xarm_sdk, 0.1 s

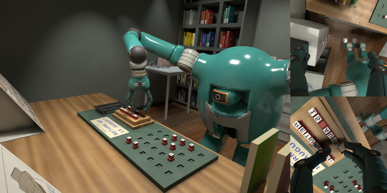R 389 -294 82, -9 3 -100, -73 68 8, 28, tips 0 -25 145, 12 20 147, -12 20 147. L 329 277 322, 0 -1 -100, -1 -100 1, 126, tips 0 75 145, 12 -74 147, -12 -74 147. Base. Camera 1002 219 376, -75 -60 -29, -63 77 4
right.set_servo_cartesian([389.4, -294.4, 81.5, 175.3, -2.3, -133.1])
right.set_gripper_position(190)
right.move_thumb(0.0, -25.3, 145.5)
right.move_index(11.5, 20.1, 146.6)
right.move_middle(-11.5, 19.8, 146.5)
left.set_servo_cartesian([328.8, 276.6, 321.5, 179.5, 0.0, -0.5])
left.set_gripper_position(850)
left.move_thumb(0.0, 75.1, 145.4)
left.move_index(11.5, -74.0, 146.5)
left.move_middle(-11.5, -74.1, 146.5)
base.move(0.0, 0.0, 0.0)

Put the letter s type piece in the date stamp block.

right.set_servo_cartesian([394.1, -267.4, 92.5, 175.3, -2.5, -133.0])
right.set_gripper_position(168)
right.move_thumb(0.0, -21.5, 145.5)
right.move_index(11.5, 20.3, 147.1)
right.move_middle(-11.5, 20.0, 146.5)
left.set_servo_cartesian([329.1, 277.2, 321.6, 179.5, 0.0, -0.5])
